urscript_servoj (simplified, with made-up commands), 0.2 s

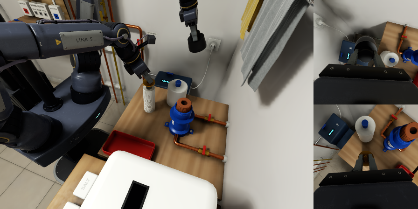R joints -36 41 27 88 -41 51 28, 398 200 195, 29 35 -89, 76 -65 0, 16. L joints -25 17 -55 72 -5 67 167, 497 466 288, 32 19 -93, 28 -95 -10, 43. Torso joints 474. Camera 641 -250 615, -27 60 -75, 90 43 2
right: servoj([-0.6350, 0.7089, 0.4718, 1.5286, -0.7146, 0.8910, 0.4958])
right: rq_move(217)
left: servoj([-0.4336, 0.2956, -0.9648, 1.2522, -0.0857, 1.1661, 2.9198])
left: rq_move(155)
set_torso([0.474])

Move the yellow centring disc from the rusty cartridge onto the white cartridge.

right: servoj([-0.6265, 0.7159, 0.4659, 1.5553, -0.7253, 0.8507, 0.5004])
right: rq_move(240)
left: servoj([-0.4344, 0.2951, -0.9650, 1.2522, -0.0863, 1.1662, 2.9202])
left: rq_move(186)
